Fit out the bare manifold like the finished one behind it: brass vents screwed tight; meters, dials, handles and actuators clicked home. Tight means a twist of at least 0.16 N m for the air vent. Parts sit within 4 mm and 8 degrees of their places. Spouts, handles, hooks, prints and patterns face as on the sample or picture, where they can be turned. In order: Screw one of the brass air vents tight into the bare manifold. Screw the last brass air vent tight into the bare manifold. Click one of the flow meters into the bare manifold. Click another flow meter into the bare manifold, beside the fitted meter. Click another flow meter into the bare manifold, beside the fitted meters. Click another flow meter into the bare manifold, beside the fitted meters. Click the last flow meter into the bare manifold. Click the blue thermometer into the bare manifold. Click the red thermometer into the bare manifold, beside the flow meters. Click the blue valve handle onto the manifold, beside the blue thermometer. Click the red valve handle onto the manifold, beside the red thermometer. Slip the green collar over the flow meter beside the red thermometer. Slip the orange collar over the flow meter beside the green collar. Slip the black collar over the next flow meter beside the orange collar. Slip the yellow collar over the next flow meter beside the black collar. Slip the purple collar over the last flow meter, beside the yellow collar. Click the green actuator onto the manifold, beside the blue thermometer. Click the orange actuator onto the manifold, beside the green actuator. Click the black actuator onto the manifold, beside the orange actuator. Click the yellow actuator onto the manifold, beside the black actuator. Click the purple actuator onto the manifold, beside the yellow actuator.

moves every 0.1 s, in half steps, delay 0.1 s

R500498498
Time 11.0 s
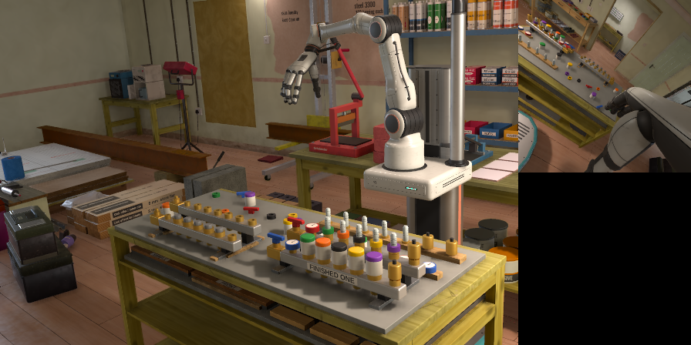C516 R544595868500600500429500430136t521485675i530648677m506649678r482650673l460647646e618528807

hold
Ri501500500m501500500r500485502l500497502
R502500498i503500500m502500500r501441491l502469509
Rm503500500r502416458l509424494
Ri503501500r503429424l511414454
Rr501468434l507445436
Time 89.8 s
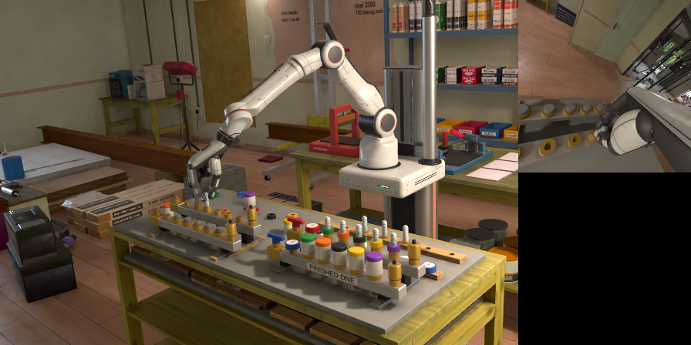C516 R443651722500600500400500492000t519557676i534581679m508569674r486561580l469559572e559545775

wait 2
Rt503518493i498489496m500497498
R496494501t500499500i500499500m500499500
Ri500501500m500501500
Rt500499500i499502500m500503500
Rt500499500i499503500m500504500
Rt500498500i499504500m500505501
Rt501493500i499506499m501514503r500497504l501498504
Rt502492500m501518505r500496505
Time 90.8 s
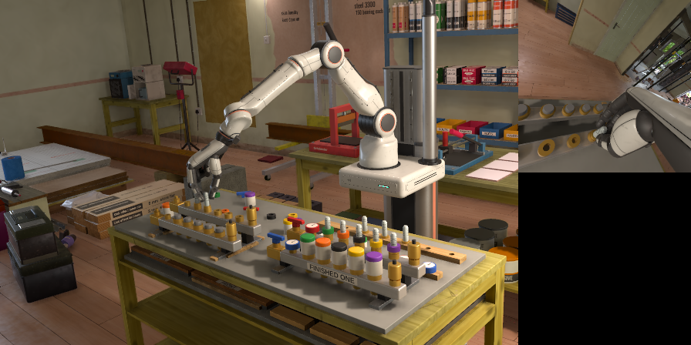C516 R443650722500600500400500492004t519552676i534585679m507571673r486561580l469559572e559545775

Rt502495500i500501499m502520505r500497510l501497508
Ri500498500m501509503l500499505
R502496502m500500501r500499505l500499503
R502486502r500500503l501500502
R504472499m500496499r500500503l501500502
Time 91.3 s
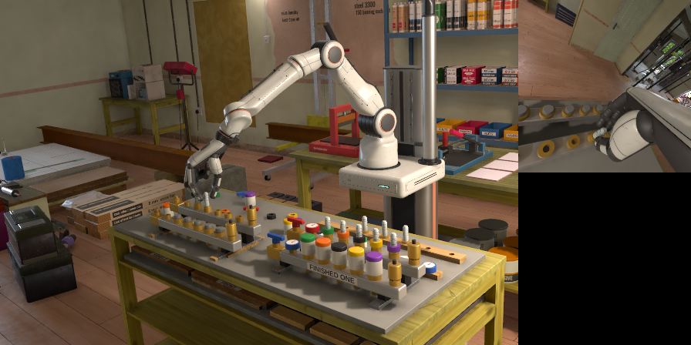C516 R443650722500600500400500492020t521546676i534586678m509589679r486557590l469556580e559545775

R512450498r500500503l501500502
R525436494i500501500m500500499r500500502l500500503
R556448485500498500500m500501500
R589476476500496500500
R606494469500494500500l501499501
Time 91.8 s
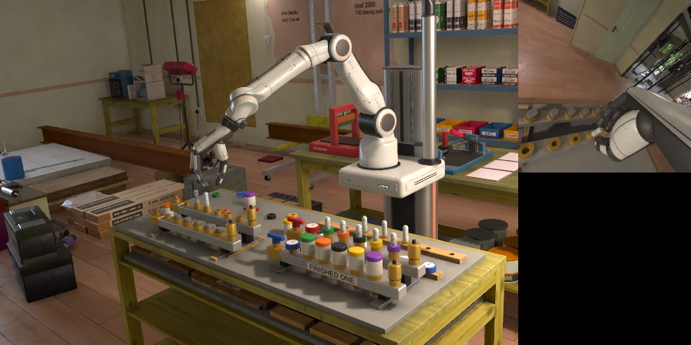C516 R451638719499600500400499491019t521546676i534587678m509587678r486557594l469556584e566540778

R607502471500494498500
R607508471502492498500
R603510471502492498500
R607512471499492496500
R607514471499490496500
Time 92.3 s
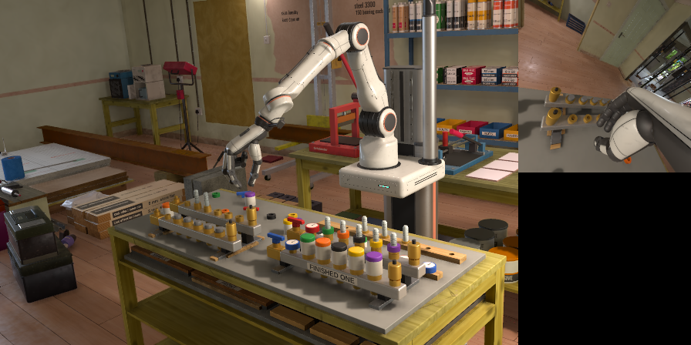C516 R480639711498600500401498484020t521546676i534587678m509587678r486557594l470555585e582532781

R603514471500490498500
R605516471500490498500
R607516471502488498500
R605516471501486496500
R605518471499486496500
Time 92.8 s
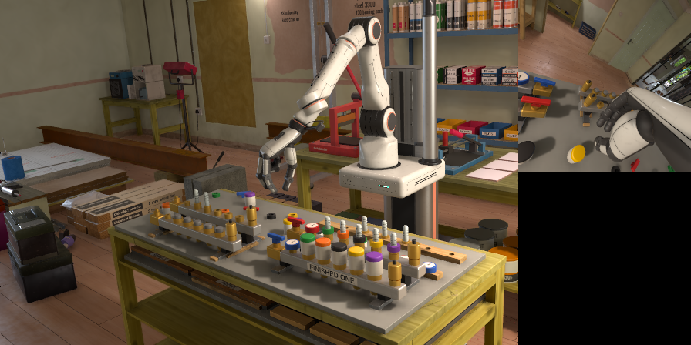C516 R508643703498600500403498475020t521546676i534587678m509587678r486557594l470555585e594528786

R605518471499486496500
R603516471500486498500
R603516471500484498500
R605518471499484496500
R603520471499484496500
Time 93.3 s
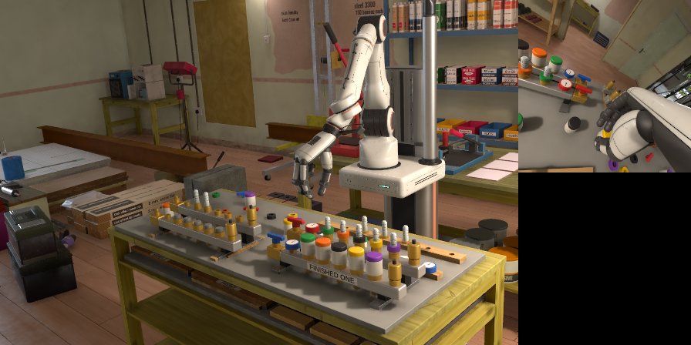C516 R537648695498600500408498462020t521546676i534587678m509587678r486557594l470555585e602527790

R603522471499482496500
R601522472499482496500
R597524472499482496500
R587526476500484498500
R566526483500488498500
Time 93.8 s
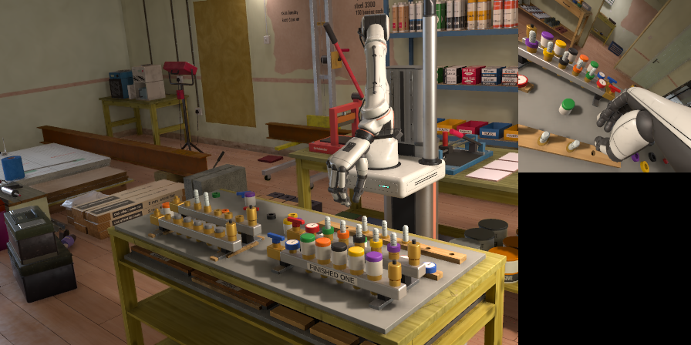C516 R564654687498600499415498448020t521546676i534587678m509587678r486557594l470555585e605527789

R541524489499492496500
R517518495
R504510499500498498500
hold
hold
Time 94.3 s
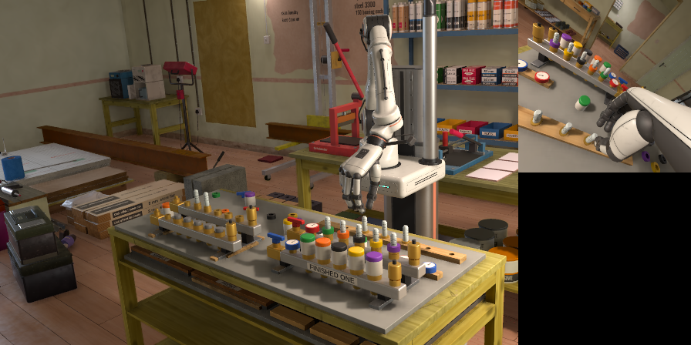C516 R572658684499600500418499443020t521546676i534587678m509587678r486557594l470555585e605527785

R498500502500500498500
hold
R500498502
hold
hold
hold
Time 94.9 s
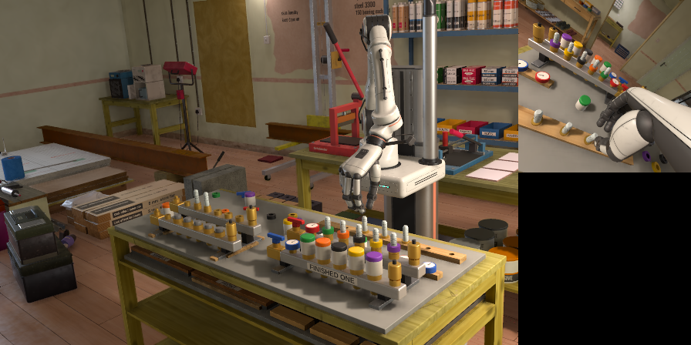C516 R572658685500600500418500443020t521546676i534587678m509587678r486557594l470555585e605527786

R496500503
hold
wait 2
R501508504
R501518506
R501534506
